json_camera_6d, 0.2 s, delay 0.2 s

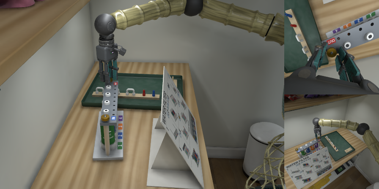R -145 -78 1305, 1 88 48, -60 38 -70, 36. Base. Camera 1557, 0 -88 -48
{"arm": {"position": [-0.145, -0.078, 1.305], "rotation": [0.797, 0.280, -0.535, -0.604, 0.385, -0.698], "gripper": 0.036}, "base": [0.000, 0.000, 0.000]}

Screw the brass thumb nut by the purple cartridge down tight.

{"arm": {"position": [-0.145, -0.078, 1.305], "rotation": [0.361, 0.441, -0.822, -0.933, 0.180, -0.313], "gripper": 0.000}, "base": [0.000, 0.000, 0.000]}
